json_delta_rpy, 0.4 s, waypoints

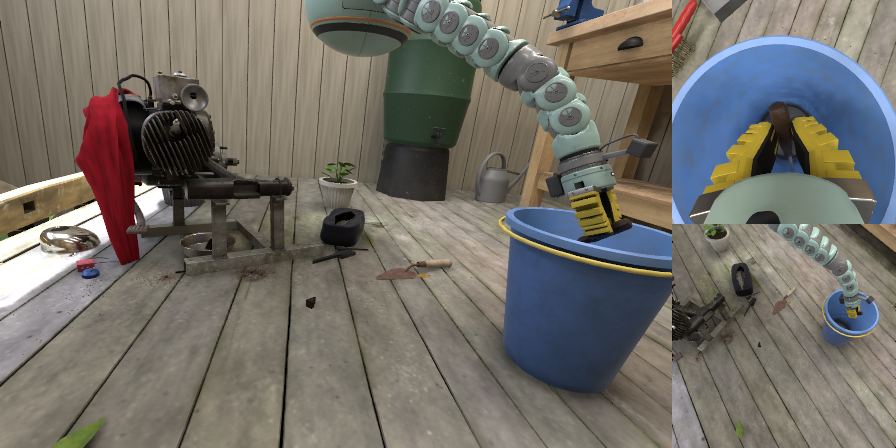R 656 338 273, 44 25 -86, 48 -88 -1, 13. Camera 1155 -158 403, -95 12 -29, 9 99 9

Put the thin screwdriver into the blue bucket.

{"arm": {"position": {"x": -2.6, "y": -2.5, "z": -73.2}, "rotation": {"roll": 0.3, "pitch": -0.3, "yaw": 0.1}, "grip": 0.08}}
